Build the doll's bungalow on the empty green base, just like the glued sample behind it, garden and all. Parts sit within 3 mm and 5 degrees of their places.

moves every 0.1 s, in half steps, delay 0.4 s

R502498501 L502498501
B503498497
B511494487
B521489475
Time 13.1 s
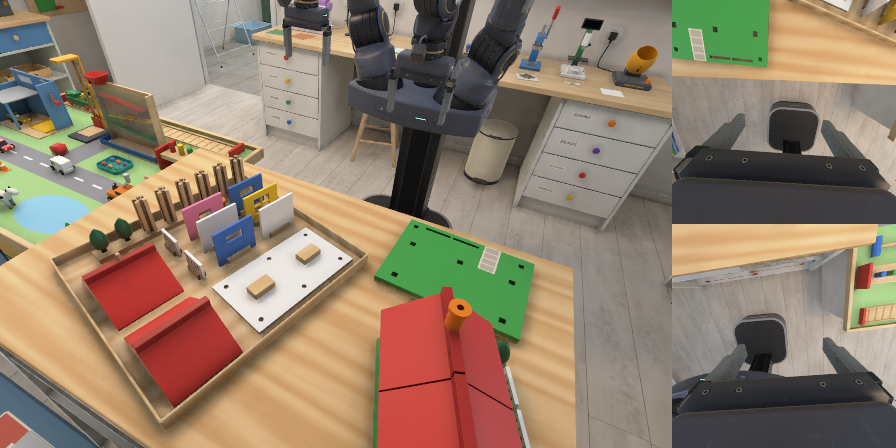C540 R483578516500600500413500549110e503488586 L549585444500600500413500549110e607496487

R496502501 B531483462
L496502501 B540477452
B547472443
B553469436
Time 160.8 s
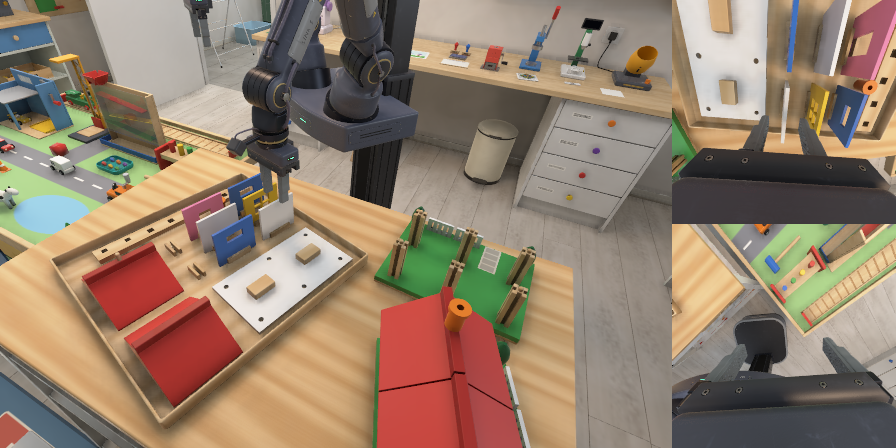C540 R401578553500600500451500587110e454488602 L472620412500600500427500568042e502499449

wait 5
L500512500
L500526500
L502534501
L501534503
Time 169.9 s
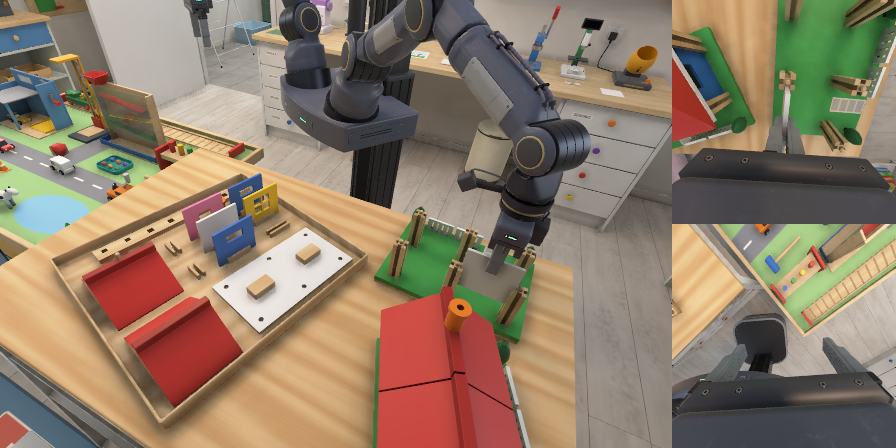C540 R401578553500600500451500587110e454488602 L573616356500600500551500586005e544528422

hold
L501500503
hold
L501500503500500500519
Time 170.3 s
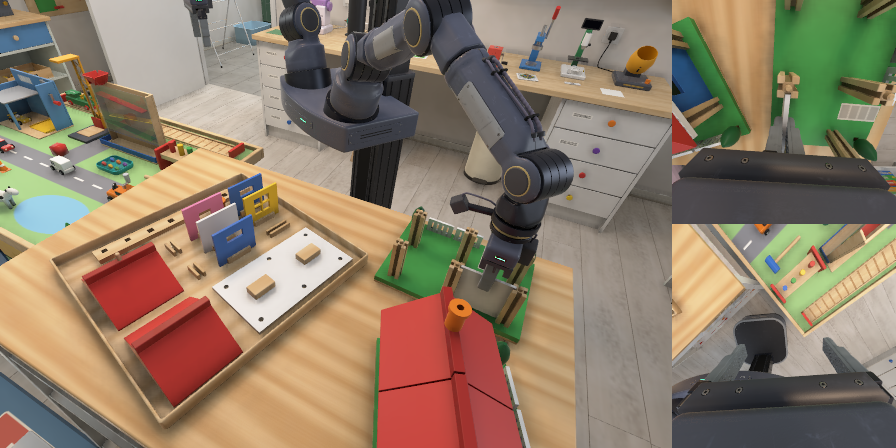C540 R401578553500600500451500587110e454489602 L573626356500600500551500586005e544533420

hold
hold
hold
hold
hold
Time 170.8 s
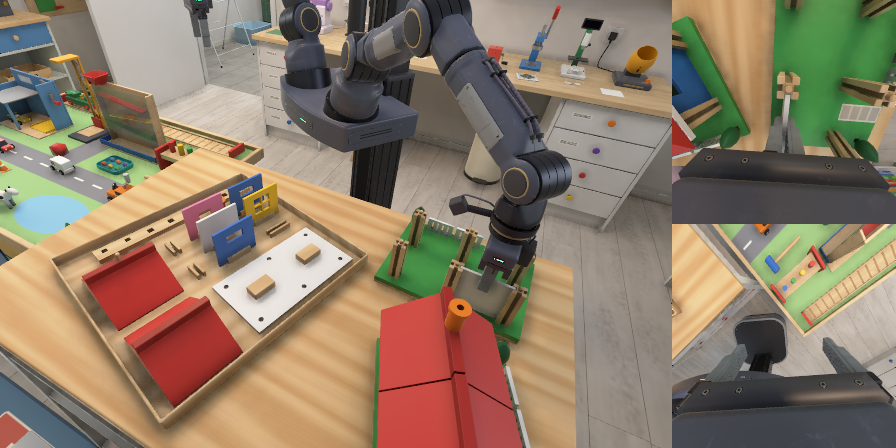C540 R401578553500600500451500587110e454489602 L573626356500600500551500586007e544533420

L499478502
L497460503
L480444508500494500500
L457442514500486500500
L428458523500476500500
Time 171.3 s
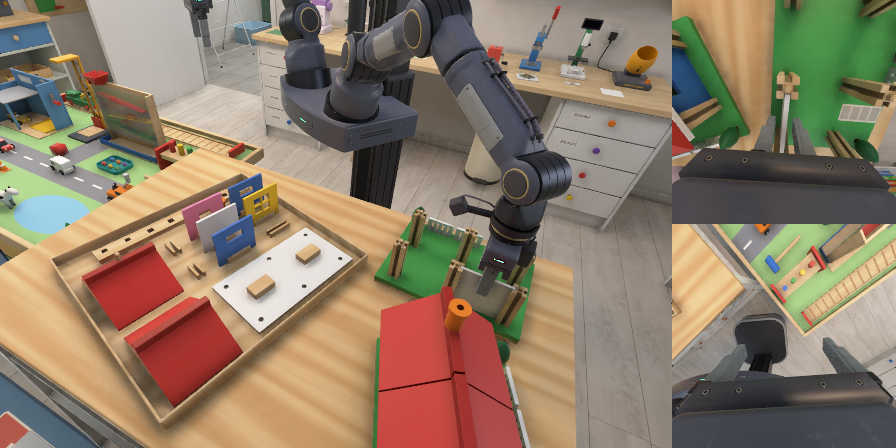C540 R401578553500600500451500587110e454489602 L573626356500600500551500586024e544533420

L408480530500470500500
L398494533500468500500
L394498534500466500500
L398498533500466500500
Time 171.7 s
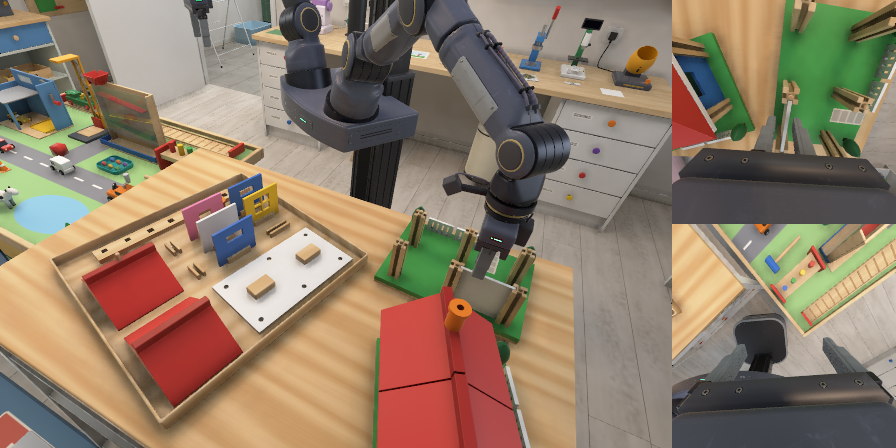C540 R401578553500600500451500587110e454489602 L566615357500600500544500590024e541525423

L398498533499466502500
L398498533501466503500
L394498534502466501500
L398498533500466500500e446482519
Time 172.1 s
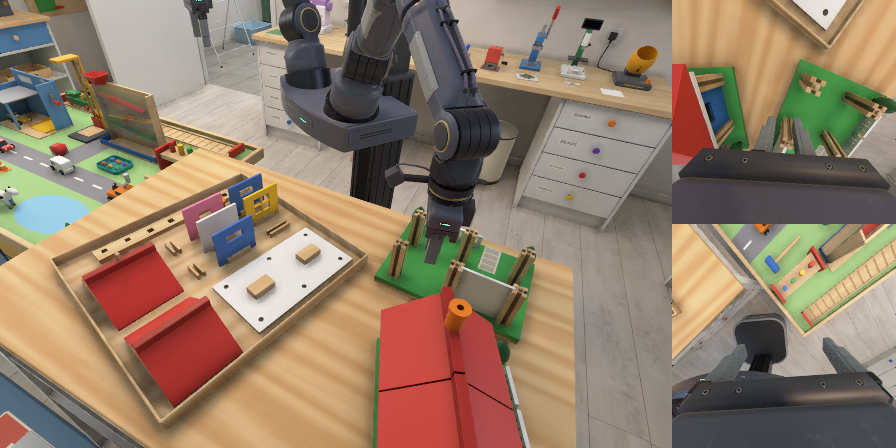C540 R401578553500600500451500587110e454489602 L544614364500600500521500598024e530515428

L398498533500466500500e446486519
L397500532500466500500
L397500532500466500500
L397498532500466500500
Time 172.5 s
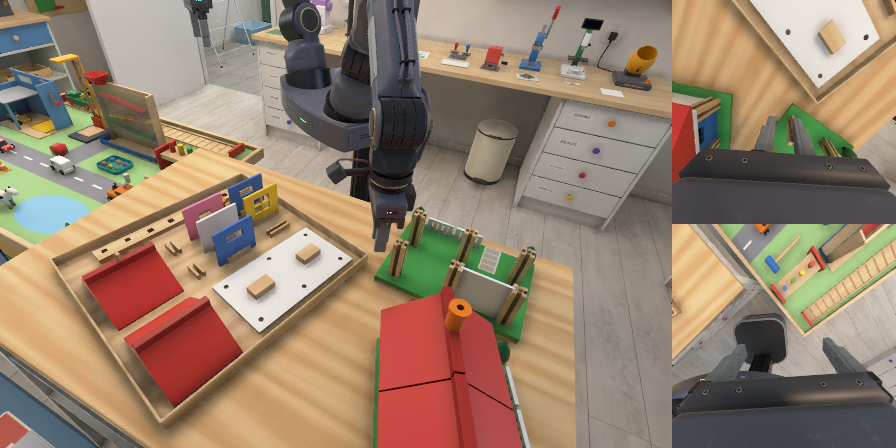C540 R401578553500600500451500587110e454489602 L522614370500600500496500600024e521510433

L398498533500466500500
L398500533500466500500
L397500532499466502500
L397500532501466503500
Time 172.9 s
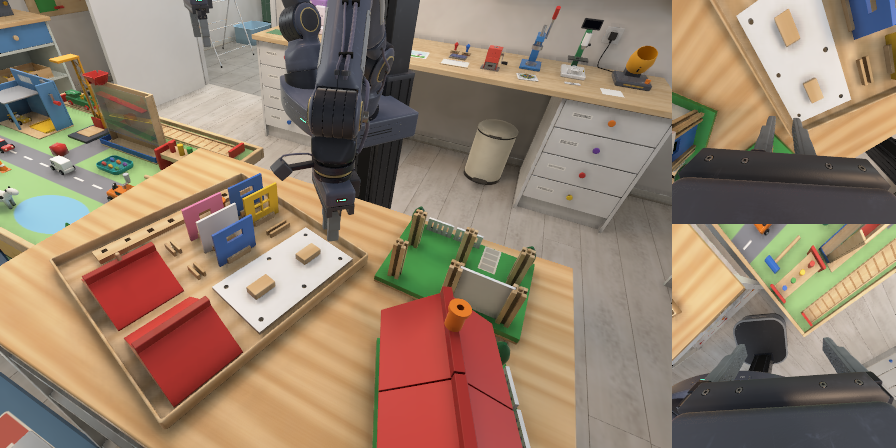C540 R401578553500600500451500587110e454489602 L499615377500600499471501596024e510507437

L397498532502466501500
L405498531500468500500
L416500527500472500500
L430510521500478500500
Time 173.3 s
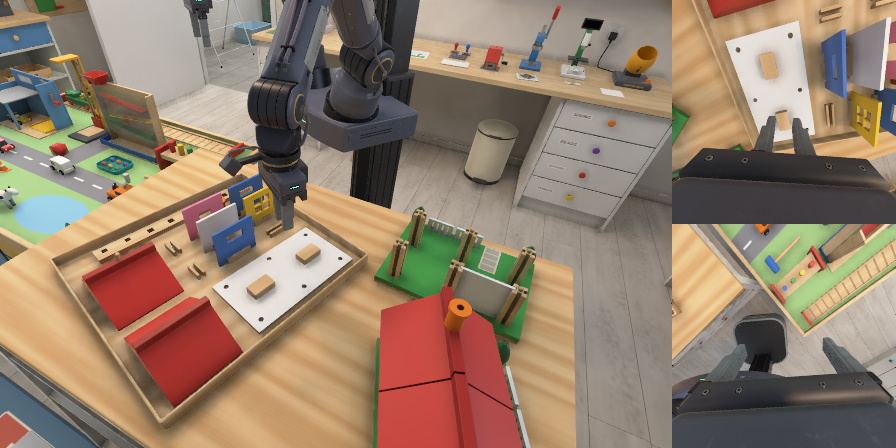C540 R401578553500600500451500587110e454488602 L477615384500600499448501585024e499507441

L450520516500484500500
L472526511499490502500
L490524505
hold
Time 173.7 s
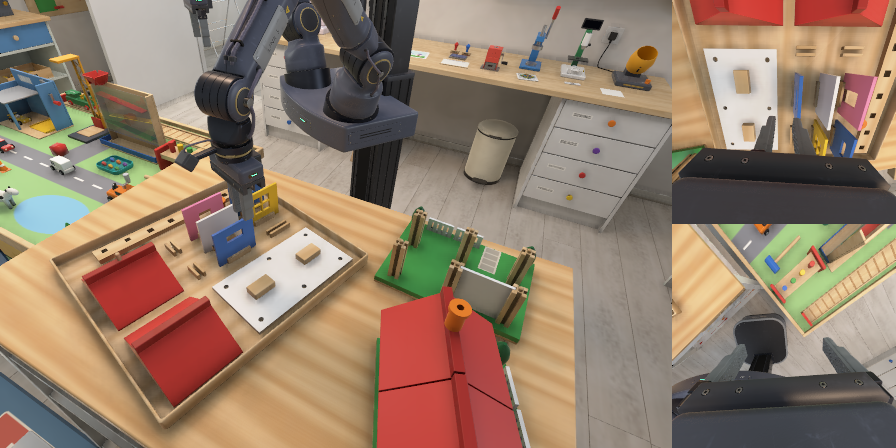C540 R401578553500600500451500587110e454488602 L457615389500600500431500572024e487509445

L502502501
hold
hold
hold
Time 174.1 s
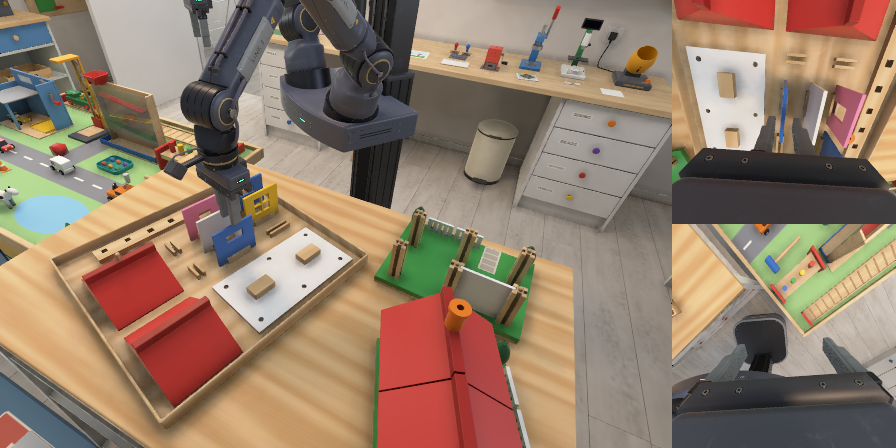C540 R401578553500600500451500587110e454488602 L452620391500600500426500568024e481513446

hold
L502500501
L503500499
hold
hold
L501498503
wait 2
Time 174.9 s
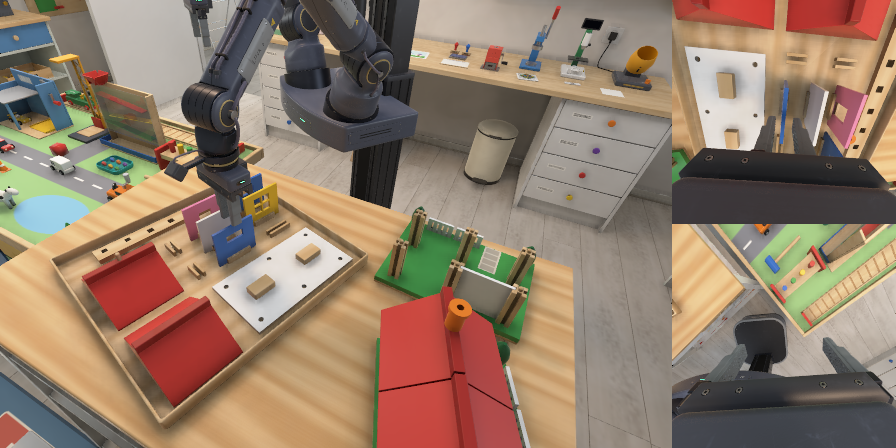C540 R401578553500600500451500587110e454488602 L452621391500600500426500568024e481513445

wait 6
L502512501
L502524501
L502534501
L502532501
L502526501
L501518503
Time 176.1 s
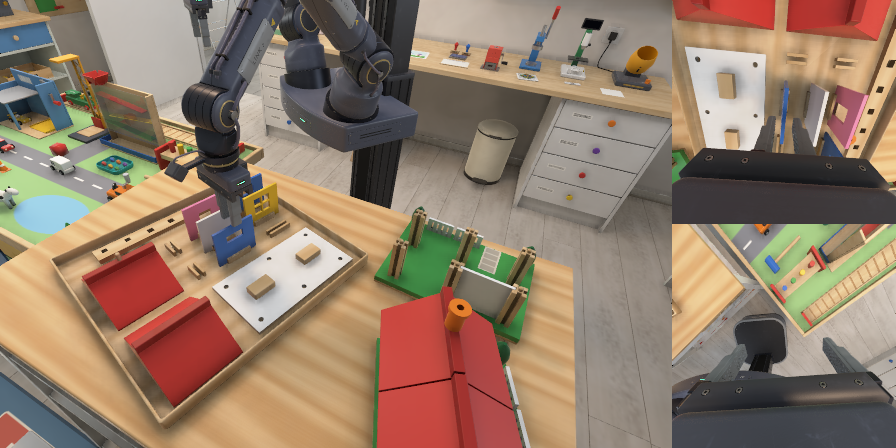C540 R401578553500600500451500587110e454488602 L452622391500600500426500568024e481514445

L501508503e489508502
Le490506505
hold
hold
